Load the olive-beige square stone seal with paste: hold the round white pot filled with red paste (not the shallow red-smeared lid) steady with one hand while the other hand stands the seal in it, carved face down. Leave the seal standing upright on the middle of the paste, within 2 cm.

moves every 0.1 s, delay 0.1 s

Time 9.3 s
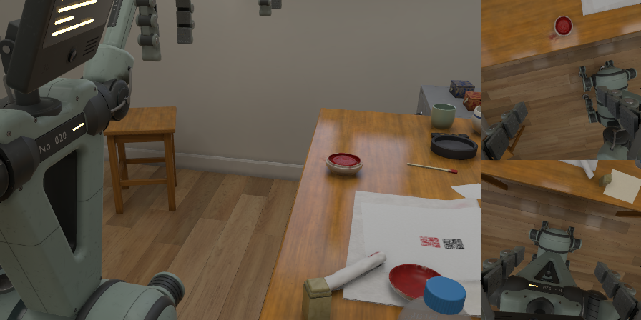C525 R472537422500600500476500403116e426501355 L514535513500600500475500403116e441506543

hold
R502503497500499499500 L503504499499501499500e502505506
R506508492500498497500 L507511498497504497500e506514516
R511516485500497495500 L512520497495507494500e506521524
R516524478499496492500 L516528496493510491500e503524527
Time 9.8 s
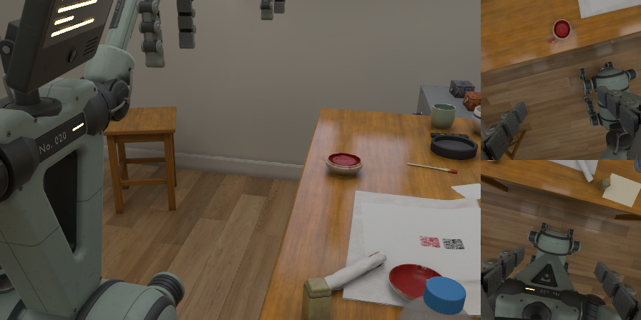C525 R474540420504600500478501402116e425502353 L516538512503600497471498404116e442509546

R519528473499496491500 L519532495492511490500
R519528472500495490500 L520533495491512490500
R520528472500494490500e493517471 L520533494491512489500
R520528472499495490460 L519532494491512489500
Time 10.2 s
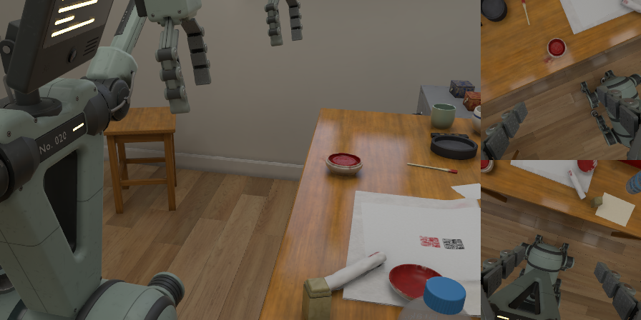C525 R483554406519598500487503401116e423510338 L526554510518597481452492413116e444524561

R519528473499495490460 L519532495492512489500
R520529473499495490460 L519533495492511490500
R520528472499495490500e491523475 L519533494491511490500
R519528472499495490460e489523476 L519533494491512489500
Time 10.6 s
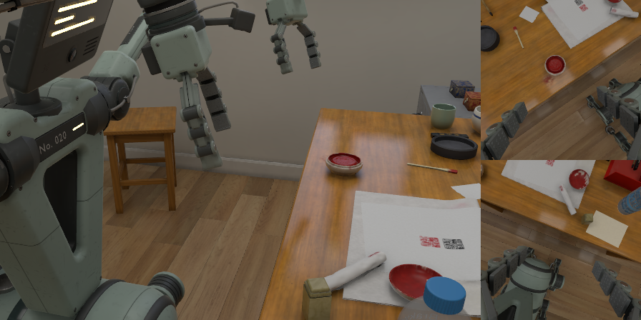C525 R492567394534594501495503400100e420520326 L534569507528589465436490424116e447541570

R519528473500495490464e490526476 L519532495491512489500
R520528473500495490500e491527477 L519532494492511490500
R520529474499495490500e491528479 L518533493492511490500
R520530475499495490500e491528481 L517532492491511489500
